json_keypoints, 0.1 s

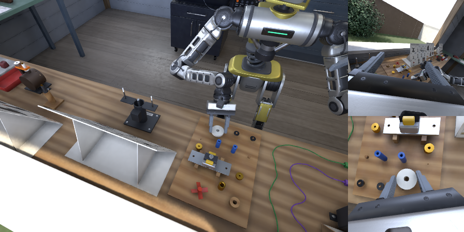R 442 -137 49, 52 12 -85, 22 -98 0, 52. L 404 177 364, 66 -75 -7, -74 -66 10, 110. Base. Camera 952 -175 716, -61 -19 -77, -30 95 0
{"right": {"points": [379.6, -151.4, 150.2, 433.9, -101.8, 48.7, 449.9, -172.1, 48.6]}, "left": {"points": [325.3, 267.3, 372.4, 355.9, 134.3, 370.3, 452.6, 220.3, 357.7]}, "base": [0.0, 0.0, 0.000]}

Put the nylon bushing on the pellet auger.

{"right": {"points": [379.5, -152.7, 185.8, 436.5, -109.8, 84.4, 448.2, -170.9, 84.2]}, "left": {"points": [325.3, 267.4, 372.5, 355.9, 134.4, 370.3, 452.6, 220.3, 357.8]}}
